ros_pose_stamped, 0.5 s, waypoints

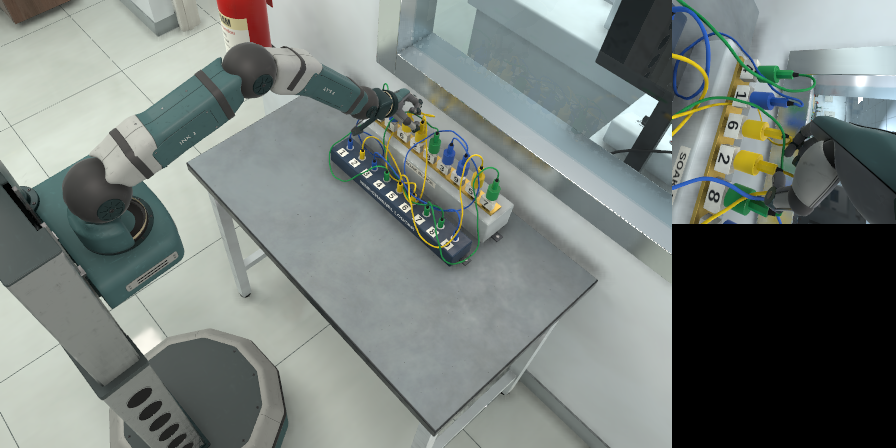R 827 -103 994, 45 -58 -68, 79 61 1, 15, tips 17 26 107, 17 68 107, 6 44 75. Base. Camera -71 -766 2125, 38 42 -82, 73 -68 -1
pose: {position: {x: 0.8267, y: -0.1033, z: 0.9943}, orientation: {x: 0.404, y: 0.823, z: -0.173, w: 0.361}}
gripper: {position: 0.0151}
thumb: {thumb_x: 0.0167, thumb_y: 0.0259, thumb_z: 0.1065}
index: {index_x: 0.0172, index_y: 0.0678, index_z: 0.1073}
middle: {middle_x: 0.0061, middle_y: 0.0440, middle_z: 0.0748}
base: {forward: 0.0000, left: 0.0000, turn_left: 0.000}

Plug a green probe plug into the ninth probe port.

pose: {position: {x: 0.8347, y: -0.1169, z: 0.9772}, orientation: {x: 0.406, y: 0.822, z: -0.177, w: 0.357}}
gripper: {position: 0.0154}
thumb: {thumb_x: 0.0167, thumb_y: 0.0257, thumb_z: 0.1065}
index: {index_x: 0.0167, index_y: 0.0682, index_z: 0.1077}
middle: {middle_x: 0.0060, middle_y: 0.0440, middle_z: 0.0747}
base: {forward: 0.0001, left: 0.0000, turn_left: 0.000}
